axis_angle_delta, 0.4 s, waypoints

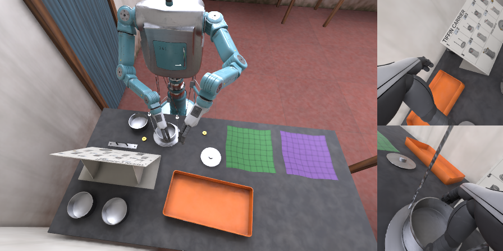R 549 33 51, 6 23 -97, 94 30 13, 96, tips 16 -25 116, 21 104 125, 4 103 126. L 653 184 301, 0 0 -100, -89 45 0, 96, tips 15 36 106, 21 -130 107, 4 -131 108. Base. Camera 1036 205 965, -51 -5 -86, -11 99 2

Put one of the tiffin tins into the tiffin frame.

right position: -0.1 0.0 -0.6; rotation: -0.94 -0.31 0.13 0.1; thumb: -0.1 0.5 0.2; index: 0.0 -0.7 0.2; middle: 0.0 -0.9 0.0
left position: 0.0 0.0 0.0; thumb: 0.0 0.0 0.0; index: 0.0 0.0 0.1; middle: 0.0 0.0 -0.1
base: 0.0 0.0 0.0
